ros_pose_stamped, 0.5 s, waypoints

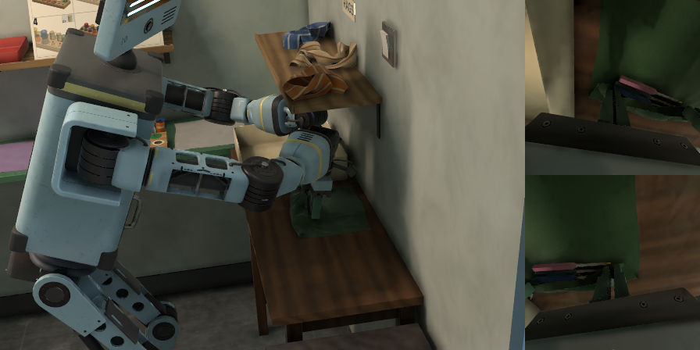R 536 -5 42, -13 -1 -99, 1 -100 0, 7. L 539 153 48, -13 0 -99, 0 -100 0, 2. Base. Camera 254 -1623 994, 8 89 -45, 99 -13 -8
right_pose: {position: {x: 0.5356, y: -0.0051, z: 0.0424}, orientation: {x: 0.998, y: 0.005, z: -0.067, w: 0.002}}
right_gripper: {position: 0.0073}
left_pose: {position: {x: 0.5391, y: 0.1531, z: 0.0479}, orientation: {x: -0.998, y: 0.000, z: 0.063, w: 0.000}}
left_gripper: {position: 0.0021}
base: {forward: 0.0000, left: 0.0000, turn_left: 0.000}

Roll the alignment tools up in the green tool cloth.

right_pose: {position: {x: 0.5436, y: -0.0062, z: 0.0364}, orientation: {x: 0.995, y: 0.006, z: -0.099, w: 0.005}}
right_gripper: {position: 0.0081}
left_pose: {position: {x: 0.5473, y: 0.1541, z: 0.0419}, orientation: {x: -0.995, y: -0.002, z: 0.099, w: 0.000}}
left_gripper: {position: 0.0005}
base: {forward: 0.0000, left: 0.0000, turn_left: 0.001}
